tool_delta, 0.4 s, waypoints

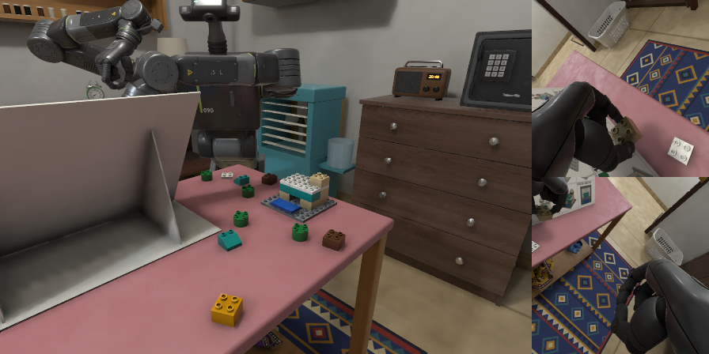R -411 84 880, 0 100 0, -53 0 -85, 0, tips 17 41 104, 21 53 106, 6 45 62, -10 43 56, -22 42 51. L -317 214 606, 0 100 0, 93 0 37, 14, tips 15 -26 124, 15 -67 125, 6 -44 64, -10 -42 56, -22 -41 52. Base. Camera 317, 0 36 93, 100 0 0

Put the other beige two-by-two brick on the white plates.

R500500500500500500500t502511494i502490494m500499505r500498504l501498503 L488564410499500502486t504467486i506532486m500500500r500498499l500499499 B500500500
